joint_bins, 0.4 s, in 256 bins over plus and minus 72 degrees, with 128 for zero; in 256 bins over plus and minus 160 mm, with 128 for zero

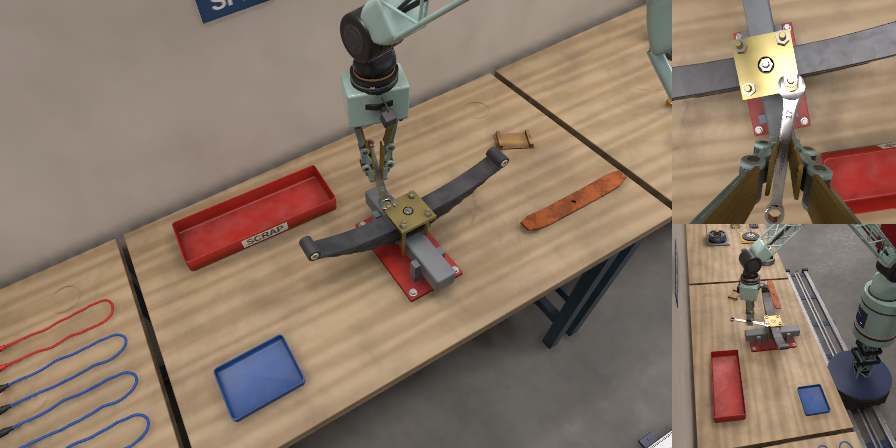R joints -10 43 88 1 50 -151, 875 159 170, -1 1 -100, 33 94 1, 17. Torso joints 158. Base. Camera 222 539 960, 57 -23 -79, -48 -87 -9

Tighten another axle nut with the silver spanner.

129 129 122 128 133 127 0 128 128 128 128
